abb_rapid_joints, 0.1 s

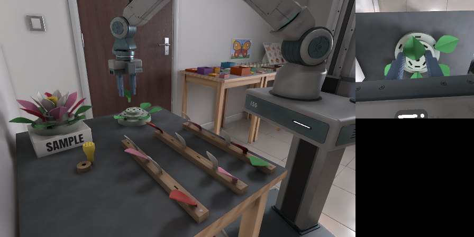R joints 16 48 -16 82 14 51 34, 599 -274 883, 1 -3 -100, -94 -34 0, 38. Torso joints 513. Base. Camera 700 497 1080, -35 -86 -37, -93 36 2
MoveAbsJ [16.3,48.1,-16.4,81.6,14.1,51.4,34.1], vmax, fine, tool0;
g_MoveTo 37.6;
Set_torso [513.5];
Set_base [0.0,0.0,0.0];

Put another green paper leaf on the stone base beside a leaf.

MoveAbsJ [18.1,51.5,-17.0,79.3,15.6,49.9,36.0], vmax, fine, tool0;
g_MoveTo 36.7;
